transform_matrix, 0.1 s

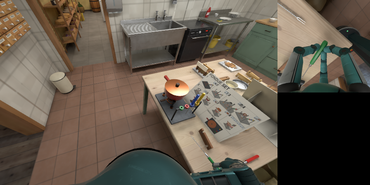R 212 -413 861, 0 -1 -100, -57 82 0, 9, tips 0 -21 153, 7 4 148, -8 4 148. Base. Head 9 49. Camera 107 11 1558, 65 10 -75, 15 -99 0
matrix: -0.824 -0.566 -0.003 0.212 -0.566 0.824 -0.006 -0.413 0.006 -0.003 -1.000 0.861; gripper: 0.009; thumb: 0.000 -0.021 0.153; index: 0.007 0.004 0.148; middle: -0.008 0.004 0.148
base: 0.000 0.000 0.000
head: 0.150 0.850

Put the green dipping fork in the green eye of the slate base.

matrix: -0.808 -0.587 -0.050 0.235 -0.586 0.809 -0.040 -0.399 0.064 -0.003 -0.998 0.906; gripper: 0.000; thumb: 0.000 -0.001 0.143; index: -0.005 -0.003 0.140; middle: 0.004 -0.003 0.140
